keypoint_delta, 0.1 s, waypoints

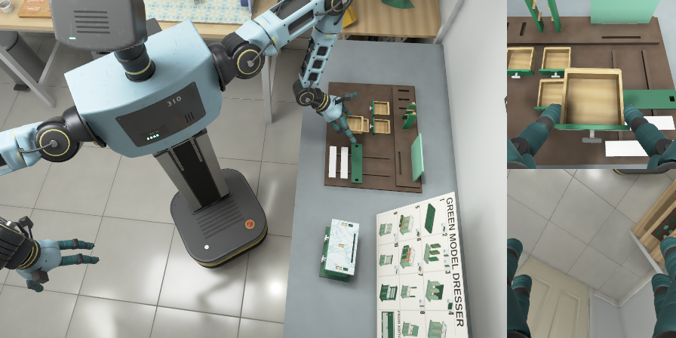R -494 823 148, 0 100 0, 89 0 46, 112, tips 19 -66 131, 19 66 131, -19 66 131, -19 -66 131. L 254 1094 671, 76 65 -10, -13 0 -99, 112, tips 19 92 115, 19 -92 115, -19 -34 133, -19 36 133. Base. Camera 1261, -7 91 42, 100 7 0

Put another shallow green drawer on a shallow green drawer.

R500500500501500500501500500 L472497434504498505499500497t500499501i500499499m500517498r500484498 B500500500
